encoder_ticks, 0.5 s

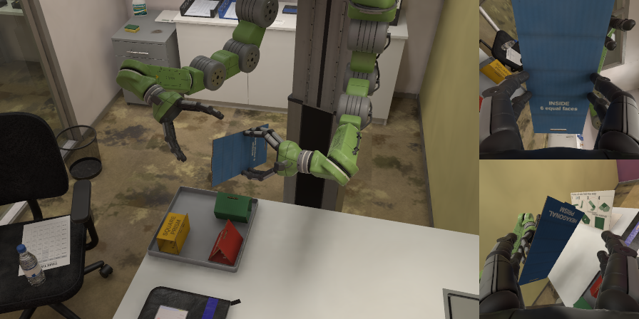R joints 6 33 47 39 115 -127 111, 649 -23 542, 8 92 -39, 76 -31 -58, 126, tips 18 -74 147, 18 74 146, -18 74 146, -18 -74 147. L joints 16 -6 78 30 127 -125 121, 556 76 463, 12 -98 -15, -40 -19 90, 95, tips 19 56 148, 18 -55 148, -18 -55 147, -18 58 147. Torso joints 835. Base. Camera 1363 602 1250, -63 -44 -64, -55 83 -2
2115,2427,2586,2488,3361,603,3309,126,18,-74,147,18,74,146,-18,74,146,-18,-74,147,2227,1985,2935,2391,3496,622,3420,95,19,56,148,18,-55,148,-18,-55,147,-18,58,147,835,0,0,2048

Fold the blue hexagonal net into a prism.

2091,2539,2549,2377,3433,691,3424,126,18,-74,146,18,74,146,-18,74,146,-18,-74,147,2201,2171,2823,2298,3707,597,3374,80,19,33,148,18,-16,144,-18,-16,143,-18,15,143,835,0,0,2048
